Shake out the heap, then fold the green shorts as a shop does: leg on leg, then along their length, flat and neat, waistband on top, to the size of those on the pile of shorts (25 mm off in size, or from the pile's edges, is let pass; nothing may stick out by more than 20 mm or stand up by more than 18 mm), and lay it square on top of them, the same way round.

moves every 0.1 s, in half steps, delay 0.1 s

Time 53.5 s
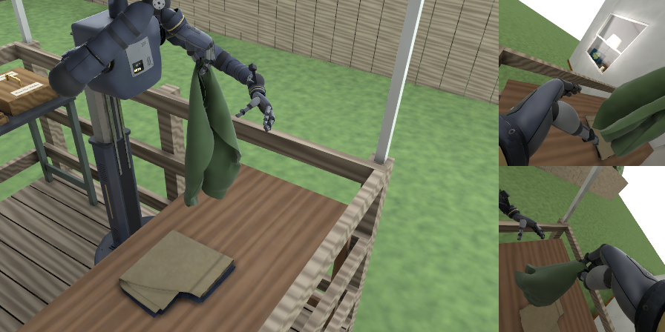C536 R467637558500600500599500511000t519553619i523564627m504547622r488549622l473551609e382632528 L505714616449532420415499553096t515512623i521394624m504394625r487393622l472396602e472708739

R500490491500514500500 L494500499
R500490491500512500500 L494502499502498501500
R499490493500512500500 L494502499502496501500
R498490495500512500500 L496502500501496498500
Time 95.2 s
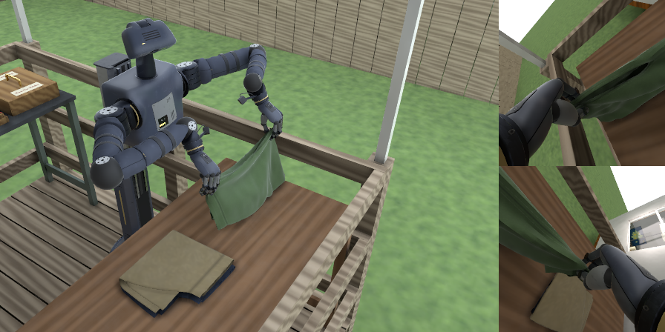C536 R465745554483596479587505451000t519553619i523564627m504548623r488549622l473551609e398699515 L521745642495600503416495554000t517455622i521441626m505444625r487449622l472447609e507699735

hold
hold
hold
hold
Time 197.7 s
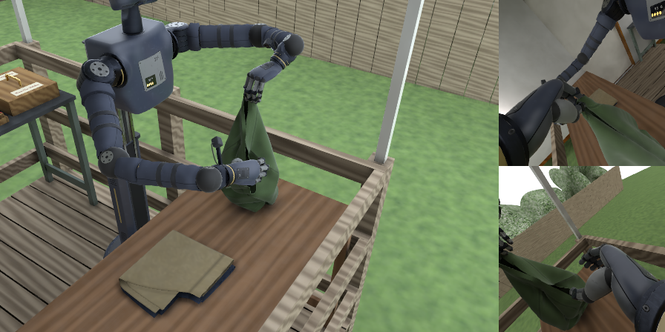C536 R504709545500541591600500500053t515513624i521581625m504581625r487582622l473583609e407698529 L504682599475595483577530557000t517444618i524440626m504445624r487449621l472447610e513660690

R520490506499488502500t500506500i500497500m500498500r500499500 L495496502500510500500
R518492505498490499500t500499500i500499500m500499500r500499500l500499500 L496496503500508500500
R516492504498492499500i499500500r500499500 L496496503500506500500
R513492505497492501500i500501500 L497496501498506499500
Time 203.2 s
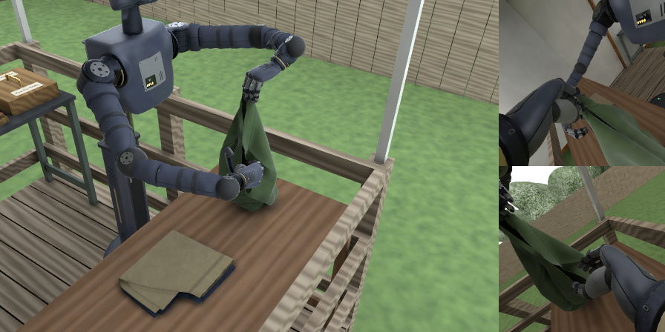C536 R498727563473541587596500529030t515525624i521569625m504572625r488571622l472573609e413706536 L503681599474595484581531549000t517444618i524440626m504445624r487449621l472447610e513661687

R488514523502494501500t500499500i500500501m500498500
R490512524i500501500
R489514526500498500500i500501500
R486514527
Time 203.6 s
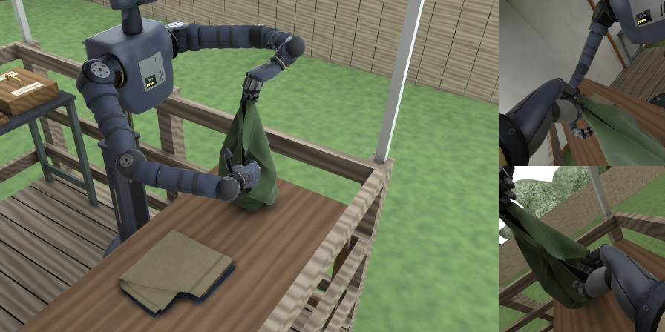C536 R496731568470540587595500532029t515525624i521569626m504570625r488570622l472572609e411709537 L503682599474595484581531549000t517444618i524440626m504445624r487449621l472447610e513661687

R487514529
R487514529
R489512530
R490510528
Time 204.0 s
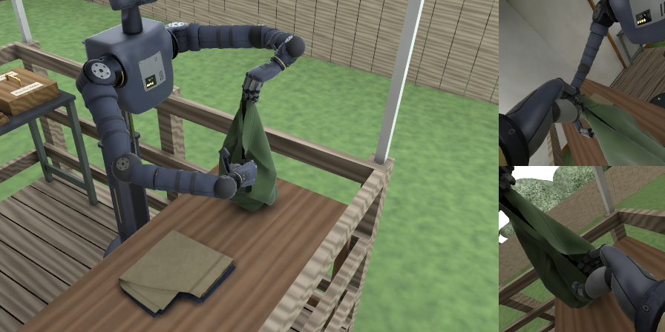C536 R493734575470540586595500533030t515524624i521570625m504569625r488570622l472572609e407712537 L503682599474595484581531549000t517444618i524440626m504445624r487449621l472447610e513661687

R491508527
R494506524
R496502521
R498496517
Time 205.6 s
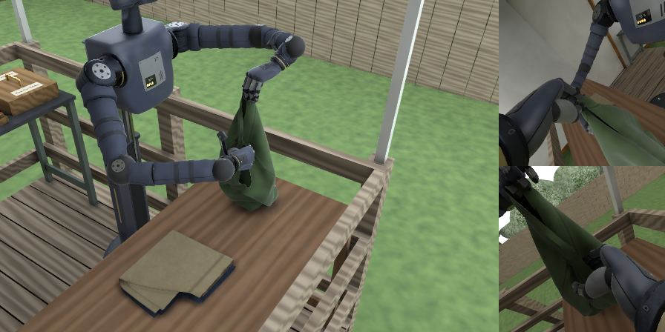C536 R492725587470540587595500532030t515524624i521570625m504569625r488570622l472572609e404712536 L503681599474595484581531549000t517444618i524440626m504445624r487449621l472447610e513661687

R502474505
R500474504
R500474504
R500474504
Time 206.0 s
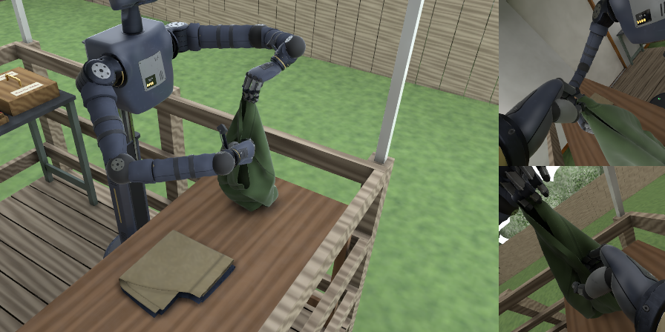C536 R492720588470540586595500533030t515524624i521570625m504569625r488570622l472572609e405710535 L503682599474595484581531549000t517444618i524440626m504445624r487449621l472447610e513661687

R501476503
R501478503
R499480502
R499486502
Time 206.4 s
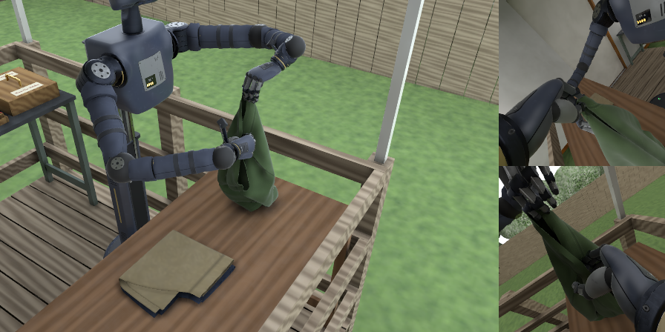C536 R492716589470540586595500533030t515524624i521570625m504569625r488570622l472572609e405709534 L503682599474595484581531549000t517444618i524440626m504445624r487449621l472447610e513661687

hold
hold
hold
hold
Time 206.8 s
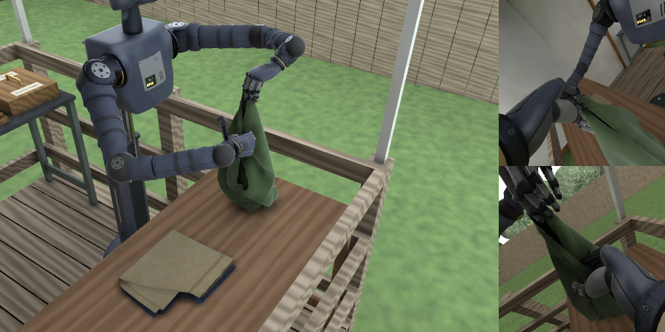C536 R492715589470540587595500533030t515524624i521570625m504569625r488570622l472572609e405708534 L503682599474595484581531549000t517444618i524440626m504445624r487449621l472447610e513661687

hold
hold
hold
hold
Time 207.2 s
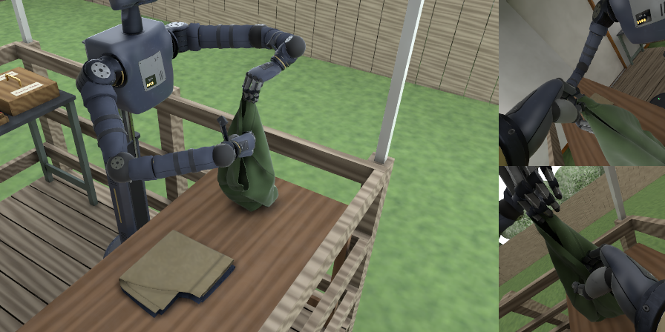C536 R492715589470540587595500533030t515524624i521570625m504569625r488570622l472572609e405708534 L503682599474595484581531549000t517444618i524440626m504445624r487449621l472447610e513661687

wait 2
Rt500504500i500495500m500495500r500495500l500495500
hold
Rt500504500i500495500m500495500r500495500l500495500
Rt500504500i500495500m500495500r500495500l500495500
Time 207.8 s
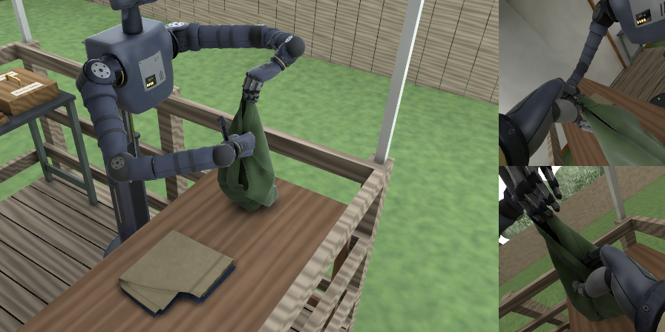C536 R492715589470540587595500533023t515528624i521565625m504565625r488566622l472568609e405708534 L503682599474595484581531549000t517444618i524440626m504445624r487449621l472447610e513661687

Ri500495500m500495500r500495500l500495500
Rt500503500i500495500m500495500r500495500l500495500
Rt500503500i500494500m500495500r500495500l500495500
Rt500504500i500494500m500495500r500495500l500495500
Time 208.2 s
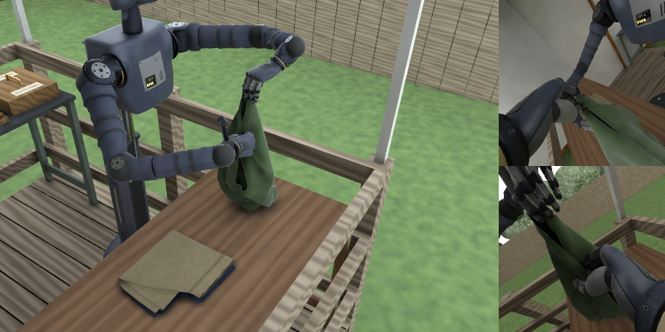C536 R492715589470540587595500533013t515531624i521560626m504559625r488560622l472562609e405708534 L503682599474595484581531549000t517444618i524440626m504445624r487449621l472447610e513661687

Rt500504500i500494500m500495500r500495500l500494500
Rt500504500i500494500m500495500r500494500l500494500
Rt500504500i500494499m500495500r500495500l501494500
Rt500504500i500493499m500495500r500494500l501494500
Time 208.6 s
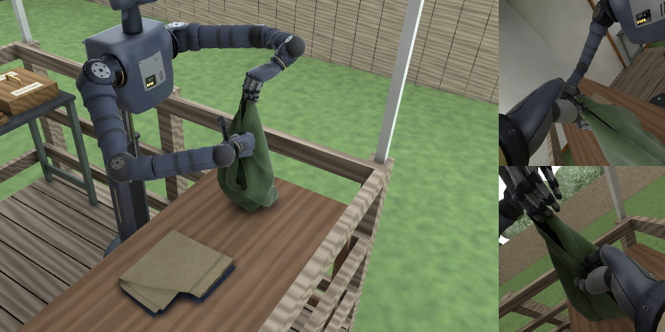C536 R492715589470540587595500533002t515536624i521553626m504553626r488553622l472555609e405708534 L503682599474595484581531549000t517444618i524440626m504445624r487449621l472447610e513661687

Rt500504500m500495500r500494500l500495500
Rt500505500m500495500
Rt500506500
Rt500507499m500498499
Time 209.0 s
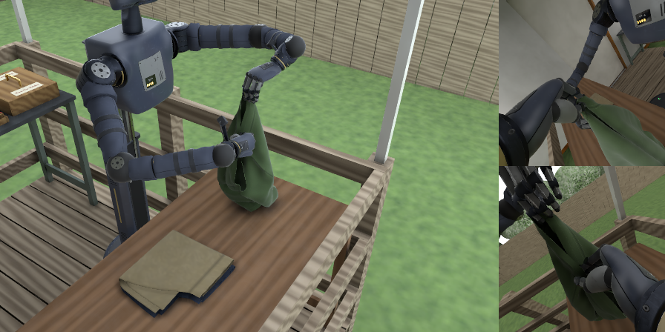C536 R492715589470540587595500533000t515537625i521551626m504548626r488547622l472549609e405708534 L503682599474595484581531549000t517444618i524440626m504445624r487449621l472447610e513661687

Rt502522491i498488495m501493496
Rt505537480i497479490m501489493
Rt507545472i497473486m502486491
hold
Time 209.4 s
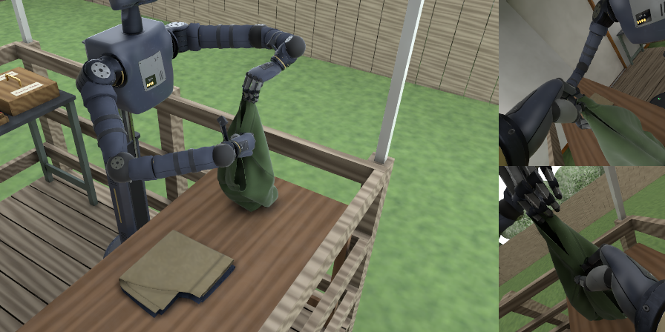C536 R492715589470540587595500533000t515540625i521550625m506548626r488547622l472549609e405708534 L503682599474595484581531549000t517444618i524440626m504445624r487449621l472447610e513661687

Rt506543474i497475487
hold
Ri497474486m502487492
hold
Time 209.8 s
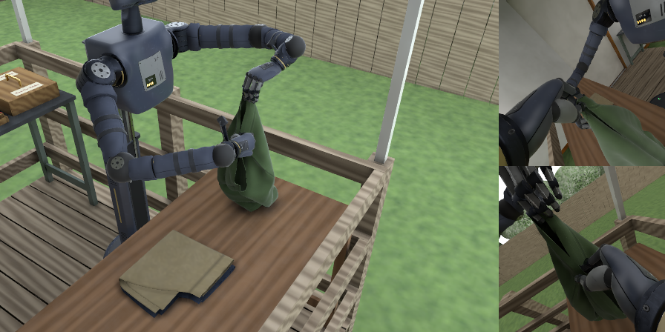C536 R492715589470540587595500533000t515540624i521550626m503548626r488547622l472549609e405708534 L503682599474595484581531549000t517444618i524440626m504445624r487449621l472447610e513661687

hold
hold
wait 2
R500492496498498499500 L500496504498498504500
R500486491496498498500 L501498507497496505500
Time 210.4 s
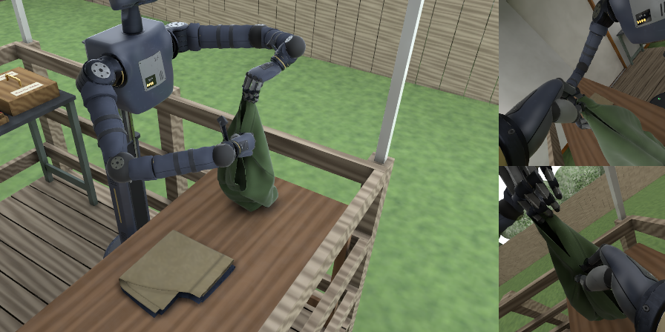C536 R492714589470541586594500533000t515541624i521550626m505548626r488547622l472549609e406708534 L503681599473595483581532550000t517444618i524440626m504445624r487449621l472447610e513661688

R499482488493498496500 L502498510497494505500
R498480487493496496500 L502498510495492504500
R498478486493496496500 L500500509495492504500
R499476484490496497500 L499502511495492506500
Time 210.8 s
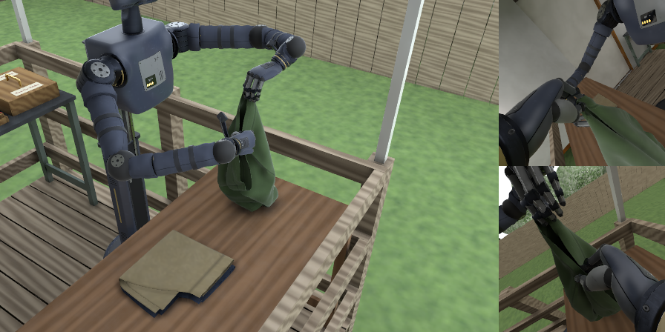C536 R492711586469546583594499535000t515541624i521550626m505548626r488547622l472549609e407705532 L504682601471593479577536553000t517444618i524440626m504445624r487449621l472447610e513663693

R500474482488496496500 L499502511494490508500
R500472482489496494500 L499502511494488508500
R500470482489496494500 L497504510494488508500
R499468484488494496500 L497506510493488510500
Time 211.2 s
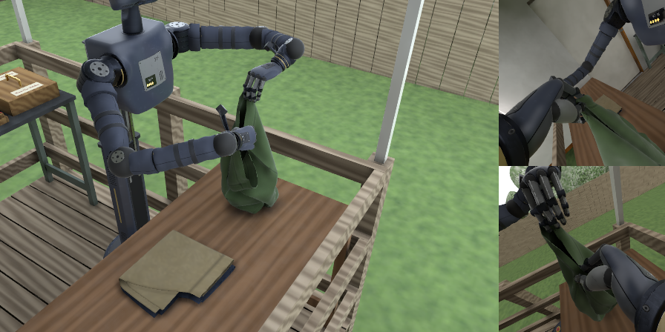C536 R492706581468554578592499538000t515541624i521550626m505548626r488547622l472549609e409700531 L503683603468590472570543558000t517444618i524440626m504445624r487449621l472447610e513667700

R499468484487494495500 L498508508493488510500
R501470485487494495500 L498508508491486509500
R502468488485494494500e511468492 L496510507491486509500
R504466493486494493500e513468493 L495510506493486510500
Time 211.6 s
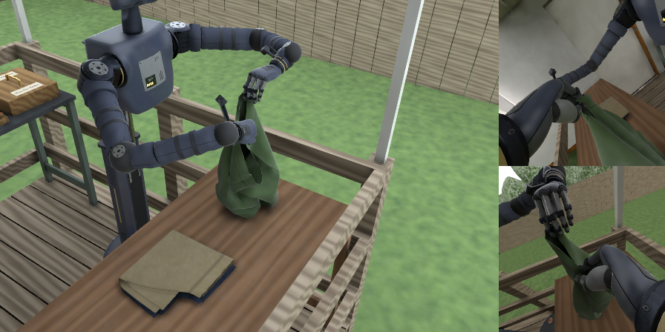C536 R493700578467563571591500542000t515541624i521550626m505548626r488547622l472549609e411694529 L503686604465586463560551561000t517444618i524440626m504445625r487449621l472447610e512672707

R505466496486494493500 L495510506492484511500e491534534
R505468498486494493500 L495512506490484511500e490540533
R505468498486496493500 L494514503489486508500e490534528
R505470498488496494500 L493514501487488507500e490526528
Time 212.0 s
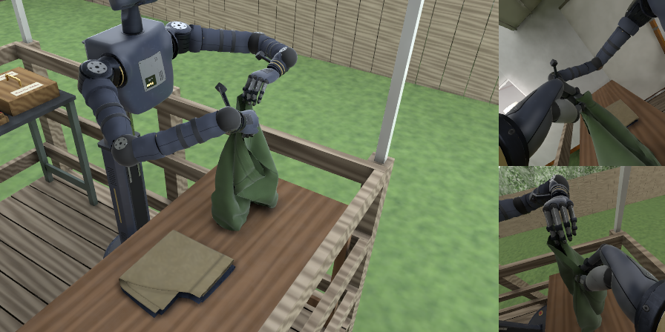C536 R494694577468572562589500546000t515541624i521550626m505548626r488547622l472549609e414688529 L502689604464581453549559564000t517444618i524440627m503445625r487449621l472447610e510679714

R505470498488494494500 L492516498487488507500e488528528
R504472500486494493500 L490518497487488507500e486538522
R503472499489494492500t506542474 L491520495489488508500e485546517
R503472499489496492500 L490520493489488508500
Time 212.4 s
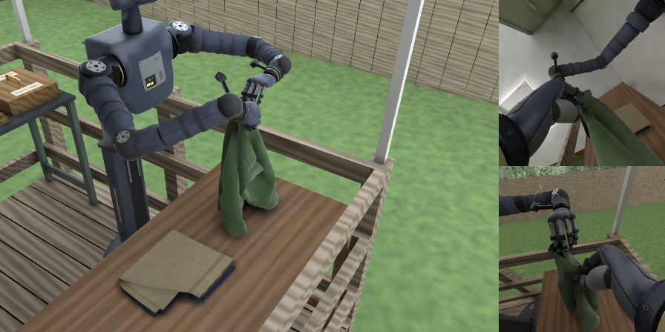C536 R495688576470579554587499550000t515541624i521550626m505548626r488547622l472549609e417683529 L500693603464574443540567562000t517444618i524440627m503445625r487449621l472447610e508686718

R503474499488496494500 L487520491487490507500
R502476501489496494500 L487520491488490505500e484540510
R502480501491496495500 L489520492490490506500e483542507
R502480501491496495500 L489516490492490507500e485538503
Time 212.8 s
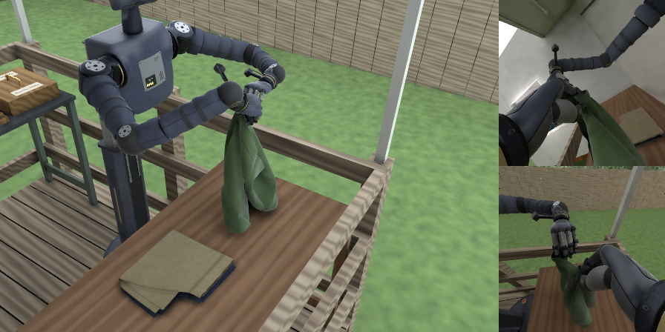C536 R496684576472584546585500552000t515541624i521550626m505548626r488547622l472549609e419678529 L498697601466567434532574559000t517444618i524440627m503445625r487449621l472447610e504695720

R502482501491496495500 L491514491493492505500
R500482500492496494500 L491514491494494503500
R500486500494498495500 L490512493494494503500
R500488500495498497500 L492510494494494503500
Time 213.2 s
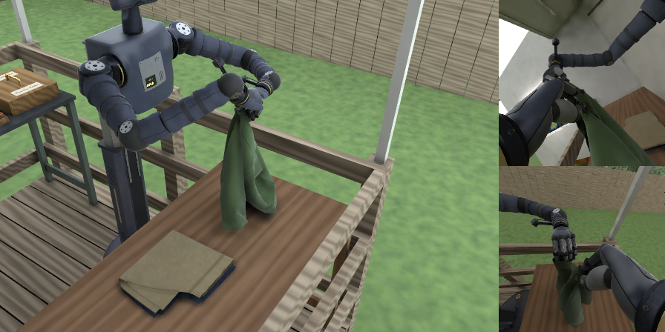C536 R496681576474588541584499555000t515541624i521550626m505548626r488547622l472549609e420676530 L496701599467563429526578557000t517444618i524440627m503445625r487449621l472447610e502700721

R500490500
R500494500 L498500499
L500498500
hold
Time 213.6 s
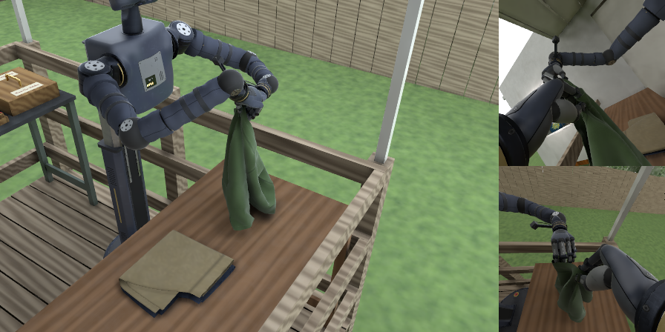C536 R496680576474588539583500555000t515541624i521550626m505548626r488547622l472549609e421675530 L495701598468561428525579556000t517444618i524440627m503445625r487449621l472447610e501702721

hold
hold
hold
hold
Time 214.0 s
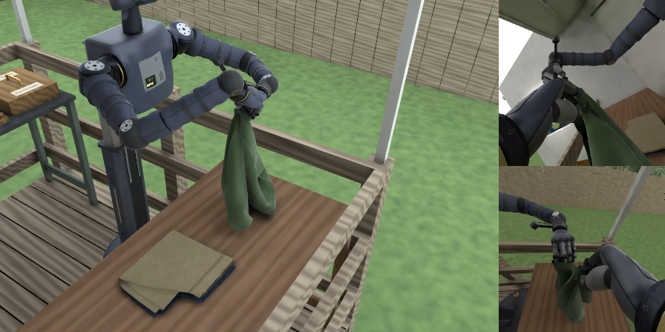C536 R496680575474588539583500555000t515541624i521550626m505548626r488547622l472549609e421675530 L495702598468561428525579556000t517444618i524440627m503445625r487449621l472447610e501702721

hold
Lt503479485i495526488m501510495r500499500
Lt501494495i496516493m501502497r500493501l499494500
Lt499519505i497498498m501490500r500486501l499486500
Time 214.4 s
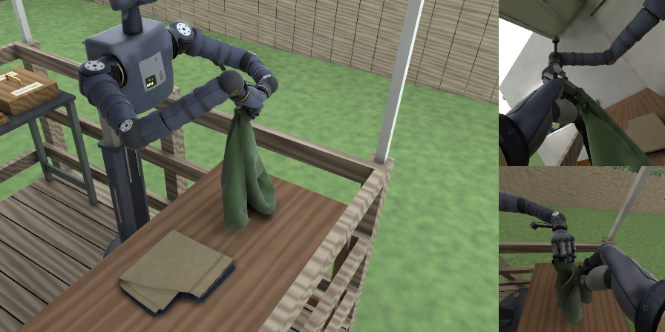C536 R496680575474588539583500555000t515541624i521550626m505548626r488547622l472549609e421675530 L495702598468561428525579556000t517444618i524440626m503445625r487448622l472446610e501702721

Lt498533506i498489499m501485500r500483500l500481500
Lt498538507i497487499m501483501r500489499
Lt499528504r500491499l501492499
Lt500509501i499496500m500497500r500495500
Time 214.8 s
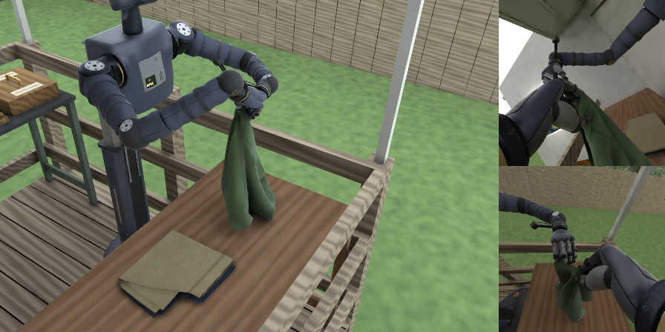C536 R496680575474588539583500555000t515541624i521551626m505548626r488547622l472549609e421675530 L495701598468561428525579556036t515479624i521428625m504428625r487431621l472427609e501702721

Lt500499500
Li500501500m500501500l500499500
Li500501500
hold
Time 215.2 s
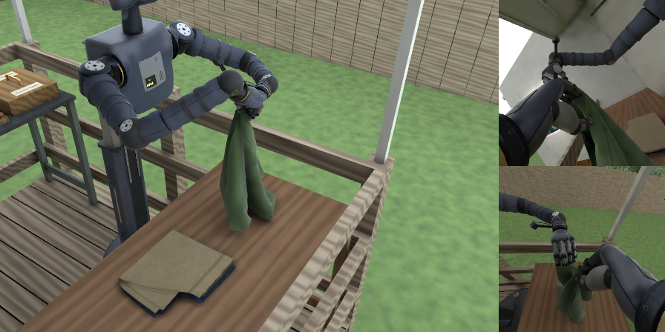C536 R496680575474588539583500555000t515541624i521551626m505548626r488547622l472549609e421675530 L495702598468561428525579556036t515478624i521428625m504428625r487428622l472426609e501702721

hold
hold
hold
R500494500 L503490508
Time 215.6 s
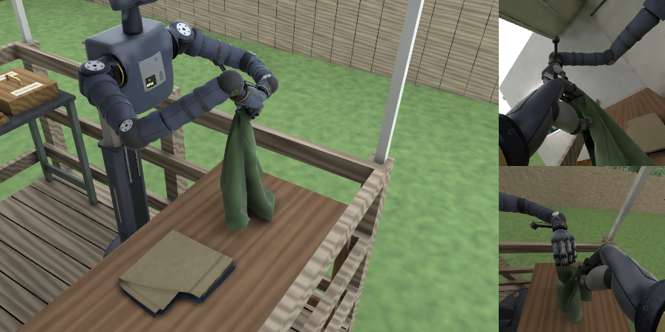C536 R496680575474588539583500555000t515541624i521551626m505548626r488547622l472549609e421675530 L495702598468561428524579556035t515478624i521428625m504428625r487428622l472426609e501702721

R500492500501500498500 L506480519
R497492501499498497500 L508472527
R497492501499498497500 L510470528
R498490499499498497500 L512470529e493498517
